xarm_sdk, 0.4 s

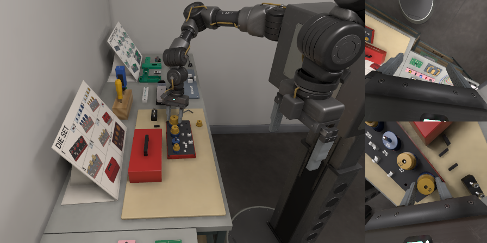R 430 -393 70, 11 13 -99, 75 -66 0, 48. L 371 230 422, 0 0 -100, 0 100 0, 110. Base. Camera 713 523 755, -27 -76 -59, -95 32 2
right.set_servo_cartesian([430.1, -393.0, 69.9, 180.0, -9.9, 48.9])
right.set_gripper_position(368)
left.set_servo_cartesian([371.0, 229.6, 421.5, 180.0, 0.0, -179.9])
left.set_gripper_position(850)
base.move(0.0, 0.0, 0.0)

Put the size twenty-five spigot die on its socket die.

right.set_servo_cartesian([421.3, -392.7, 94.2, 180.1, -9.1, 47.7])
left.set_servo_cartesian([370.7, 229.6, 421.7, 180.0, 0.0, -179.9])
base.move(0.3, 0.0, 0.0)
